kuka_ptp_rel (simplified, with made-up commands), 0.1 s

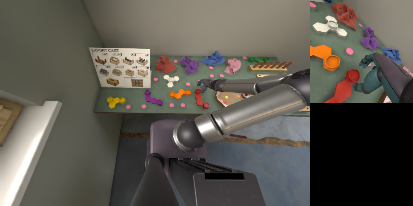R joints 71 53 36 111 57 5 -118, 463 -225 65, 0 0 -100, 99 16 0, 54, tips 15 12 124, 24 81 125, 6 82 125, -10 40 66, -22 39 60. Torso joints 706. Base. Camera 1 152 798, 41 0 -91, 0 -100 0

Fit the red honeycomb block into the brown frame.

PTP_REL {A1 0.87, A2 1.07, A3 0.93, A4 -0.09, A5 -0.26, A6 -0.79, A7 -0.72}
